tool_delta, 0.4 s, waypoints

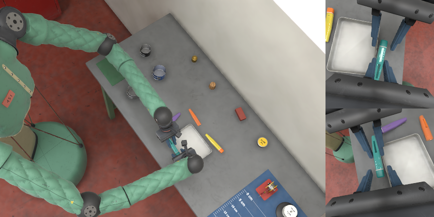R 157 1884 490, -28 85 45, 85 0 53, 42. L 127 1882 539, 25 88 -39, -85 1 -53, 21. Camera 1949, 4 93 36, 100 -4 0

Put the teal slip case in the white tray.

R500500467500500500500 L504489502500500500479
